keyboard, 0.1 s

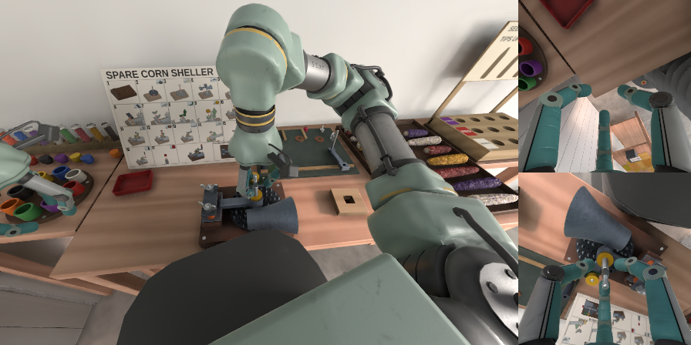R -7 296 243, -1 100 0, -100 -1 -7, 34, tips 0 -25 147, 22 13 147, -21 12 146. L -386 282 163, -1 100 0, 99 1 11, 45, tips 0 30 146, 27 -15 147, -26 -16 146. Base. Head -22 47. Camera 430, 0 73 68, 100 0 0

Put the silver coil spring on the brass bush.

R> d5 r15 w5 q1 x1
